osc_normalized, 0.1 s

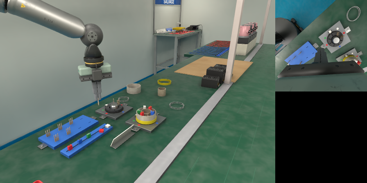R 464 -352 86, 0 0 -100, 84 -55 0, 1. Base. Camera -23 -879 386, 76 53 -37, 57 -82 -1

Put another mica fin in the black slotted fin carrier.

[0.057, 0.009, 0.001, -0.001, 0.001, 0.107, 1.00, 0.000, 0.000, 0.000]
